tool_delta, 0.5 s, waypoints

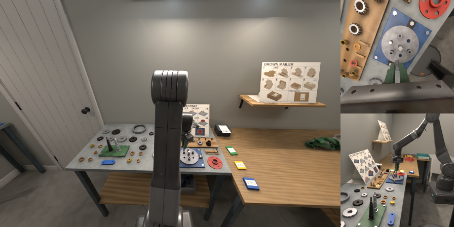R 96 575 575, 0 100 1, 51 1 -86, 11. Base. Camera 1552, 0 48 88, 100 0 0

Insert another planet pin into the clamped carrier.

R500513548499500500489 B500500500
